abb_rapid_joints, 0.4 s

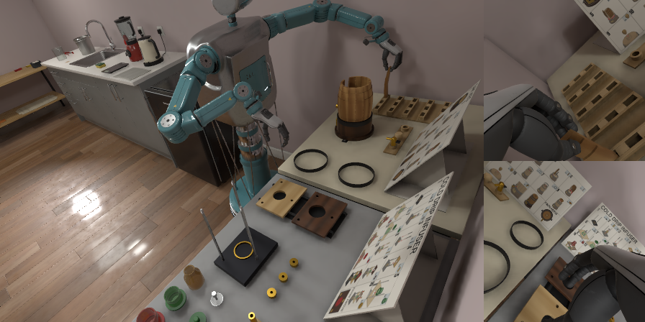R joints 32 65 -34 139 39 -83 57, 412 -271 962, 0 0 -100, 100 0 0, 59, tips 15 10 124, 24 84 125, 6 84 125. L joints 100 64 -113 71 94 -38 7, 579 491 943, -4 0 -100, -100 1 4, 7, tips 15 -33 125, 24 -56 126, 7 -55 126. Torso joints 325. Base. Camera 983 -973 1575, -60 53 -60, 76 62 -21
T_ROB_R: MoveAbsJ [31.9,64.7,-33.9,138.5,38.9,-83.0,57.3], vmax, fine, tool0;
T_ROB_R: g_MoveTo 59.5;
T_ROB_R: Set_thumb [15.1,9.7,124.4];
T_ROB_R: Set_index [23.9,84.4,125.4];
T_ROB_R: Set_middle [6.0,84.1,125.4];
T_ROB_L: MoveAbsJ [100.2,64.3,-112.7,70.7,94.0,-38.1,6.8], vmax, fine, tool0;
T_ROB_L: g_MoveTo 7.3;
T_ROB_L: Set_thumb [15.1,-33.1,124.6];
T_ROB_L: Set_index [24.4,-55.9,125.5];
T_ROB_L: Set_middle [6.9,-54.9,125.7];
Set_torso [324.6];
Set_base [0.0,0.0,0.0];

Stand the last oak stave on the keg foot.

T_ROB_R: MoveAbsJ [31.7,64.7,-33.9,138.5,38.8,-82.8,57.3], vmax, fine, tool0;
T_ROB_R: g_MoveTo 59.8;
T_ROB_R: Set_thumb [15.3,9.4,124.4];
T_ROB_R: Set_index [23.8,85.0,125.4];
T_ROB_R: Set_middle [6.0,84.2,125.4];
T_ROB_L: MoveAbsJ [101.9,64.3,-114.2,71.1,94.6,-38.3,6.8], vmax, fine, tool0;
T_ROB_L: g_MoveTo 0.0;
T_ROB_L: Set_thumb [24.2,-86.1,87.7];
T_ROB_L: Set_index [17.7,-30.1,109.9];
T_ROB_L: Set_middle [3.8,-28.2,107.0];
Set_torso [325.4];
Set_base [0.1,0.0,0.0];
